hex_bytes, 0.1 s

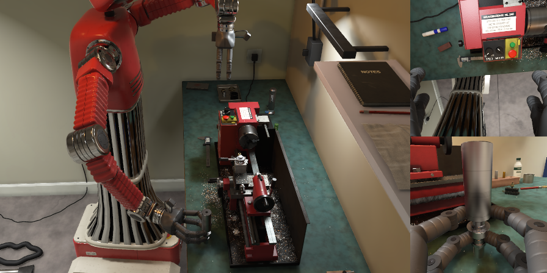R 6 1068 1020, 92 5 -40, -40 1 -92, 23, tips 18 -20 146, 18 20 146, -18 12 146, -18 -13 145. L 76 733 1536, 0 100 0, -7 0 -100, 126, tips 18 74 147, 18 -74 147, -18 -74 147, -18 74 147. Camera 1128, 0 56 83, 100 -1 0

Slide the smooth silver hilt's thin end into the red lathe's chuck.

8C17E280678B7AE834EE78008008008008008008008008008008008008037FD7FB800800800000800800800800800800800800800800800800
